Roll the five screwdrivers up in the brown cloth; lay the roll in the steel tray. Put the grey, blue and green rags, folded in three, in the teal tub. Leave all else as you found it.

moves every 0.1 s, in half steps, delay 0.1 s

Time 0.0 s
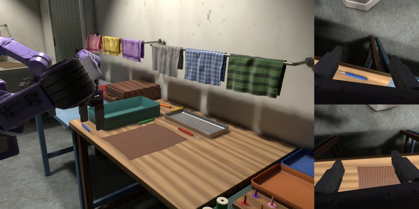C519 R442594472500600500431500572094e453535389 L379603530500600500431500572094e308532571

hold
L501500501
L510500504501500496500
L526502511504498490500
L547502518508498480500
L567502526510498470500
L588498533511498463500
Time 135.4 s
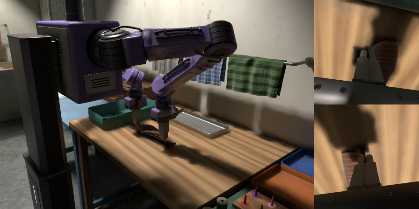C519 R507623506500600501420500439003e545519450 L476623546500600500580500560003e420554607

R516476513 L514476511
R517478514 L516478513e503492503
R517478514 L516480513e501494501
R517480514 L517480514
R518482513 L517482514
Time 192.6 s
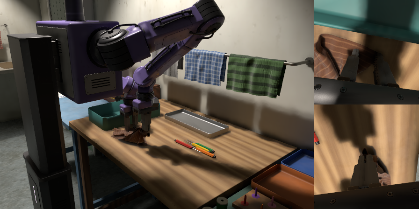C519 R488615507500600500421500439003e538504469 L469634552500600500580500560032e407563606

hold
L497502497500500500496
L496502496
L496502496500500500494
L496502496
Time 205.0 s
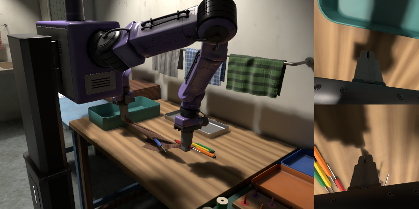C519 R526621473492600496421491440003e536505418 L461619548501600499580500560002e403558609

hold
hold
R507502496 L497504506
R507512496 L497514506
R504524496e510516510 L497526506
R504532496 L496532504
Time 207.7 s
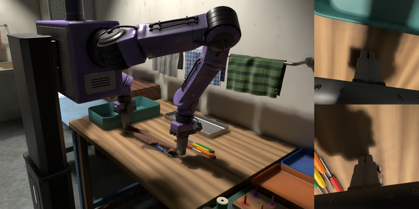C519 R523630482493600495421491440003e542511434 L463629546500600501580499560002e405563606

R526498508504500496500
R528498508504500493500
R527498510504500493500
R526498508504500493500
R526498508506500494500
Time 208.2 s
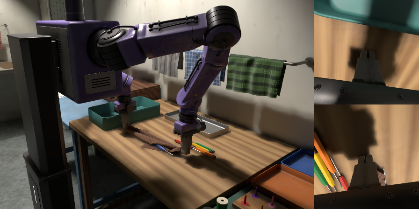C519 R528630484497600497421496439003e542510433 L463629546500600501580499560002e405563606

R526498508504500496500
R518500504
R510500501500500497500
R503500500
hold
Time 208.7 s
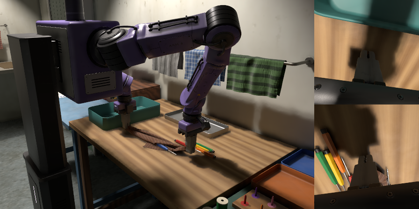C519 R532630485499600500420500439003e542510433 L463629546500600501580499560002e405563606

hold
R500500500500500500511
hold
hold
hold
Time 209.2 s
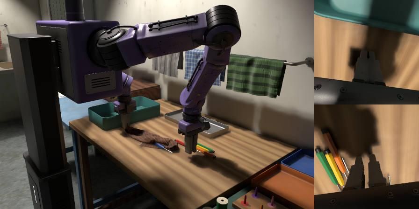C519 R532630486500600500420500439014e542510433 L463629546500600501580499560002e405563606

R501498499500500500506
R504496496e497504486
R504484493500500500503
R501464490
R496456490
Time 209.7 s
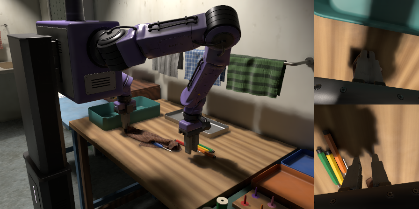C519 R533629485500600500420500439023e541510431 L463629546500600501580499560002e405563606

R491464492500498500500
R486478497500496500500
R479488502500494500500
R470494510500494500503 L500500500
R459496519500494500500
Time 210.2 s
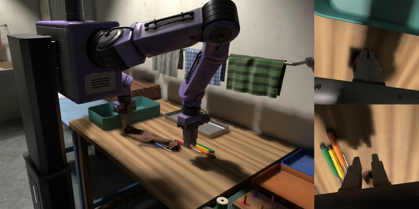C519 R530622484500600500422500438023e539506426 L463629546500600501580499560002e405563606

R448496527500494500500e510496544
R438496534500494500500e512502554
R430498543500494500500e513504569
R421500549500494500500e512506585
R431500542
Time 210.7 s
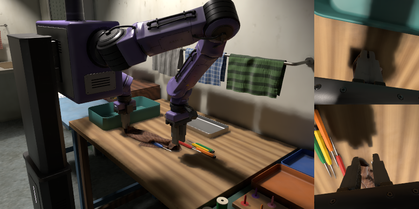C519 R519621490500600500425500434026e541505436 L463629546500600501580499560002e405563606

R458498526
hold
hold
hold
hold
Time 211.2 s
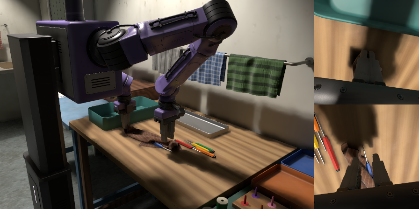C519 R510621496500600500426500433026e542506447 L463629546500600501580499560002e405563606

hold
hold
R501500501
hold
hold
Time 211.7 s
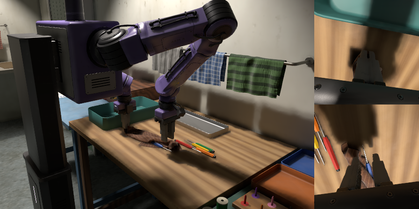C519 R510621496500600500426500433026e542506446 L463629546500600501580499560002e405563606

hold
R504516499500496500493
R510532496500492500488
R510544496500490500500
R508542497500492500500
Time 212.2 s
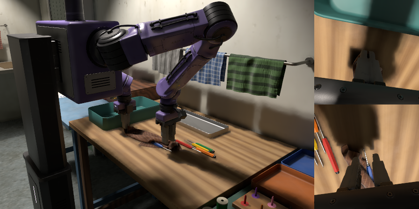C519 R511625495500600500428500430026e543509448 L463629546500600501580499560002e405563606

R503538497
R500534500
R499530501e504530507
R497524503500500500494e504526504
R500516503e503516503
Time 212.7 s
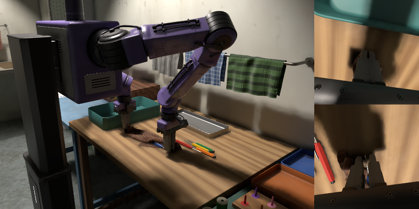C519 R512632495500600500430500429005e544513451 L463629546500600501580499560002e405563606

Re501502504
hold
hold
hold
R500500500500500500495
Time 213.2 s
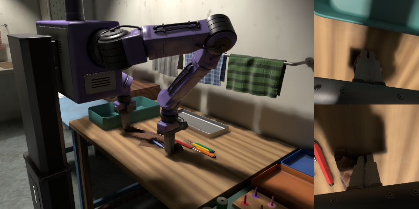C519 R512634496500600500430500429005e544515451 L463629546500600501580499560002e405563606

hold
hold
hold
hold
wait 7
R506492494
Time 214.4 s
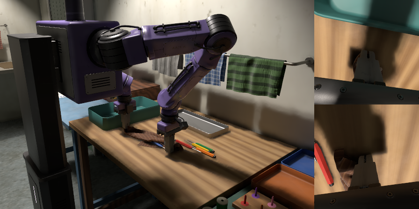C519 R512634496500600500430500429002e544515451 L463629546500600501580499560002e405563606

R510486487
R514484483
R514486483
R515490484
R514494483
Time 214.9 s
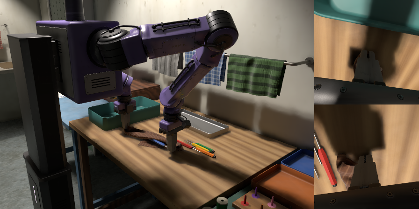C519 R515631493500600500430500429002e544512446 L463629546500600501580499560002e405563606

R514498483
R514498483500502500500
R515500484
R515498484
R515500484
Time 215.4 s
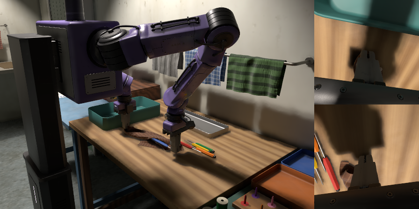C519 R518631489500600500429500430002e543511442 L463629546500600501580499560002e405563606

R514498483500502500500e497500472
R514500483
R513498484
R513500484500502500500
R514500486
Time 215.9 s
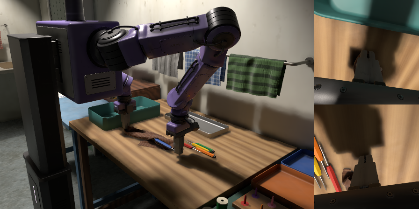C519 R521630485500600500428500430002e543511437 L463629546500600501580499560002e405563606

R514500486
R514500483
R514500483500502500500
R513498484
hold
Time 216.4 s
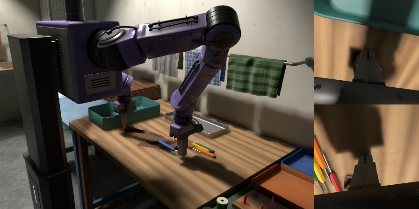C519 R524631482500600500428500431002e542510433 L463629546500600501580499560002e405563606

hold
R500500500
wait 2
R517498477499502499504
R532496456497504497500e486496452
R542496443496506496500e481494442
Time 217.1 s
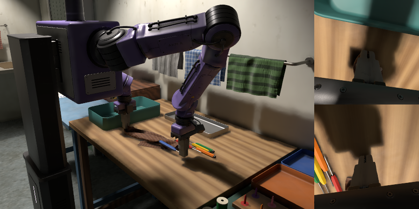C519 R525630480500600500427500431002e541510431 L463629546500600501580499560002e405563606

R538496445494508494500e483494449
R534498452494506494500e486494463
R529502459494506494500e488496472
R525508463e491500483
R521512467494504497500e494506483
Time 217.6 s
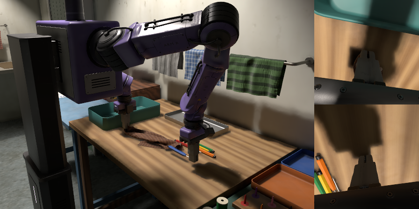C519 R533630468503600496424500435002e537508420 L463629546500600501580499560002e405563606

R517518472e499510490
R513522476497502497500
R508516486
R506508494499500499514
hold
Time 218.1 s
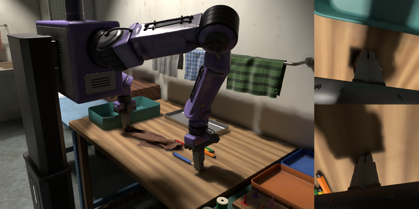C519 R537634462505600494423500437002e537510417 L463629546500600501580499560002e405563606

hold
hold
R499500499500500500508
hold
R499496501
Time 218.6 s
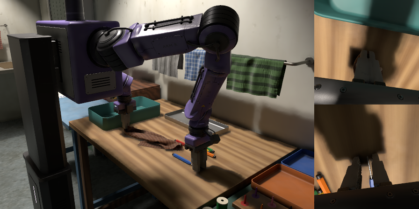C519 R537634462505600493423500436024e537510418 L463629546500600501580499560002e405563606

R500478503
R499460504
R499450507
R496450510500500500503e484464490
R494454517501502501500
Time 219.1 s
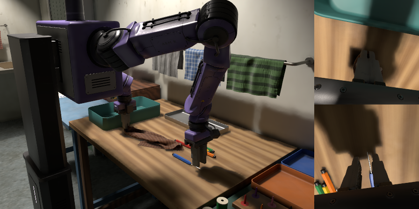C519 R537628463505600494423500436024e535506417 L463629546500600501580499560002e405563606

R490456527503502503500
R488460544504502504500
R482462558506502506500
R476464575506504506500e512486540
R472466585506504506500e516488552
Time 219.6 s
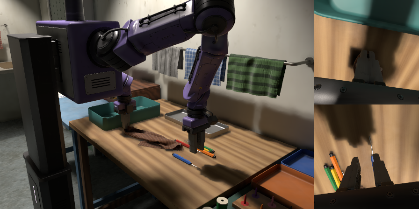C519 R535618470503600496422500437027e534500418 L463629546500600501580499560002e405563606

R468470598e520488573
R468474601506502503500
R475484574
R488492538
R496498510501500501500
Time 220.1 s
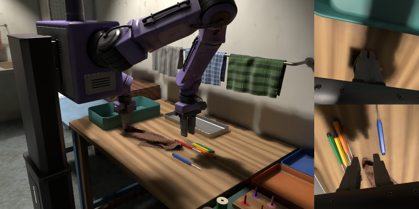C519 R529612490501600499421500439027e537496433 L463629546500600501580499560002e405563606

hold
R500500497501500501500
R500500500
L499500501500500500514
hold
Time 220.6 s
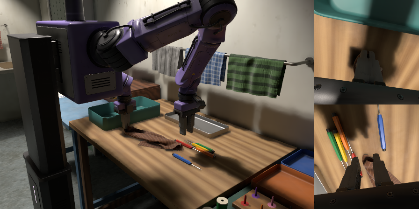C519 R528612491500600500421500439027e538496434 L463629546500600501580499560002e405563606

hold
hold
L500500500500500500508
L499496504
L496488507500498500500
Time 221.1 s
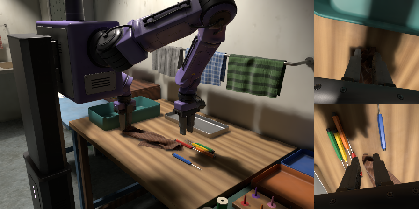C519 R528612492500600500421500439027e538496434 L463629546500600501580499560024e405563606

R500500500 L494464506500492500500
L496446499500486500500
L503450489500478500500e513486507
L510470479500472500500
L524488459500466500500
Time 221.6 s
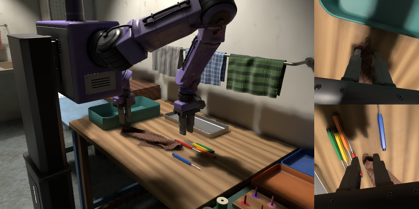C519 R528612492500600500421500439027e538496434 L462621546501600501575499566024e406559608

L538496439500462500500e575522470
L552498416500462500500e597526455
L559500406500462500500e604526443
L560500405500462500500e601520437
L557502410499462499500e589516436
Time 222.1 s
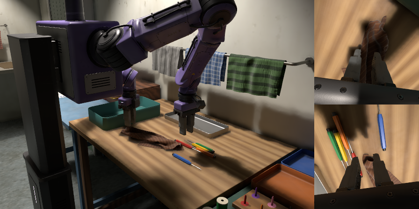C519 R528612492500600500421500439027e538496434 L472620530500600501551499586024e427565598

L553512420499468499500e573516434
L549524428499474499500e558520436
L541536442499480499500e538524442
L531544457499482499500e521526453
L517546477e504524470
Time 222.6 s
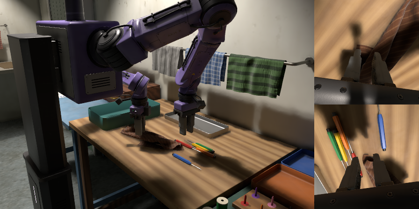C519 R528612492500600500421500439027e538496434 L482623514500600501532499595024e439568586

L506544491e493522484
L500540500e487518490
L499536501e487516493
L499526501500500500500
hold
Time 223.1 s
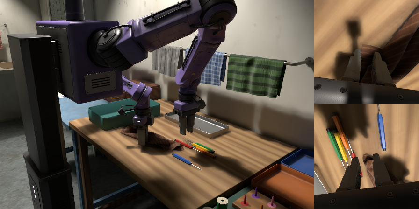C519 R528612492500600500421500439027e538496434 L484633511500600501527499596024e438572581

hold
hold
L500504500510500499500
L500504500520500494495
L500504500518500496500
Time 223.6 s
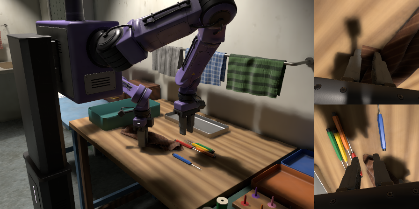C519 R528612492500600500421500439027e538496434 L484634511501600502527498596024e439573580

L500502500510500499497
L500502503
L500502506500500500496
hold
L500502506500500500497
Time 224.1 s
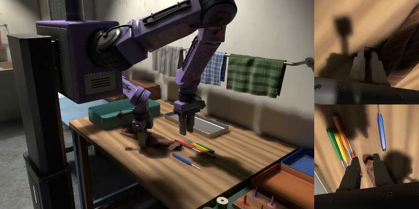C519 R528612491500600500421500439027e538496434 L485634512503599510527489596013e442572578

L501502504
L501502504500500500497
L501502507
L501502507500500500497
hold
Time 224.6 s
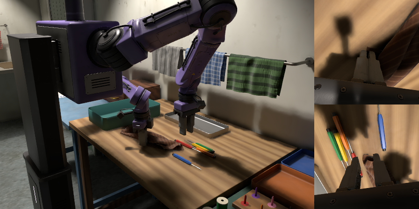C519 R528612491500600500421500439027e538496434 L485634513503599510527489596000e441571579

L501502504
L500502506
hold
L501502504
hold
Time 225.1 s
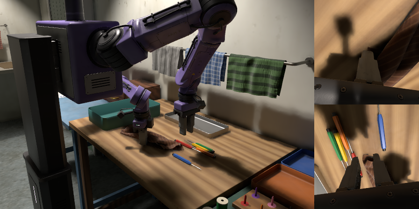C519 R528612491500600500421500439027e538496434 L485634513503599510527489596000e441571580

hold
hold
L501498504492500503500e486506509
L501496507483500506500
L500500506477500506500
L500504503477500506500
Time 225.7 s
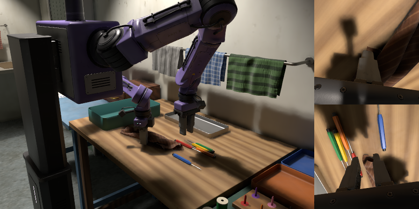C519 R528612492500600500421500439027e538496434 L485634514500600502527498596000e438572582

hold
L499502499493500501500
L496502493
L491502486
L489502480
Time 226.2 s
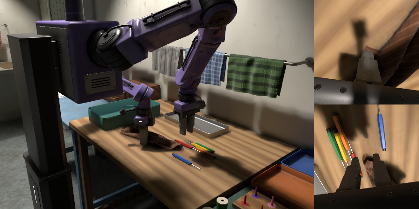C519 R528612492500600500421500439027e538496434 L485634513499600495527505596000e436572584

L489502477e503510486
L490502476
L487502476
L487502476
L487502476
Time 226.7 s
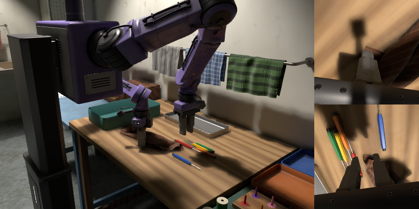C519 R528612492500600500421500439027e538496434 L483634509499600496527505596000e437574581

L487502476
L487502476
L487502476e501510484
L489502477500500500510
L491492483504500499500
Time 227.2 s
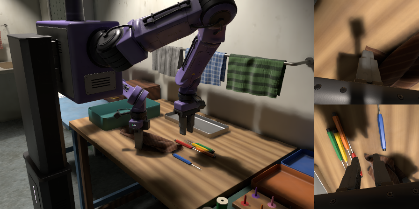C519 R528612492500600500421500439027e538496434 L480634504499600496527505596000e438574579

L497482494508500497512
L500476503508500497500
L503478511507500499509
L504482521e500492511
L509486528
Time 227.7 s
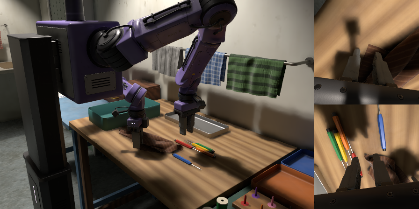C519 R528612491500600500421500439027e538496434 L480631504500600500527499596028e441573578

L507492524
hold
hold
hold
L493506493500506500496
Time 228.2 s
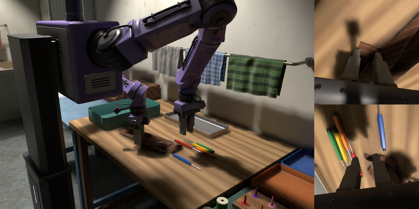C519 R528612492500600500421500439027e538496434 L481629507500600501527499596028e440572580

L487510490500512500500
L489514494500514500500
L496514501
L501516507500504500500
L504516510e487508502
